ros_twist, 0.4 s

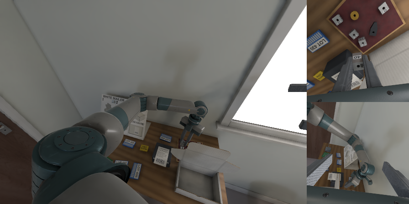R 543 -60 600, -18 93 -33, 95 25 19, 128. L 531 195 139, -30 1 -95, -4 -100 0, 24. Base. Camera 119 61 781, 56 55 -62, 70 -71 0

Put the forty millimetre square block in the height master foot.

right_twist: {linear: {x: 0.000, y: 0.000, z: 0.000}, angular: {x: 0.00, y: 0.00, z: 0.00}}
right_gripper: {position: 0.128}
left_twist: {linear: {x: -0.078, y: 0.208, z: 0.100}, angular: {x: 0.01, y: 0.04, z: -0.38}}
left_gripper: {position: 0.000}
cmd_vel: {linear: {x: 0.000, y: 0.000}, angular: {z: 0.000}}
